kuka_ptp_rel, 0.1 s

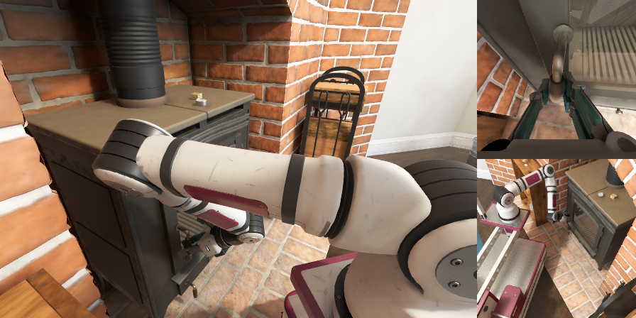R joints 29 84 -36 125 -23 -88 -141, 660 -398 355, 69 -41 -60, -59 -80 -13, 22. Torso joints 54. Camera 635 130 930, -22 -86 -46, -97 25 1

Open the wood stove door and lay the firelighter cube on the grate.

PTP_REL {A1 1.27, A2 -1.30, A3 1.71, A4 0.36, A5 -0.82, A6 0.65, A7 3.86}
GRIP(15.9)
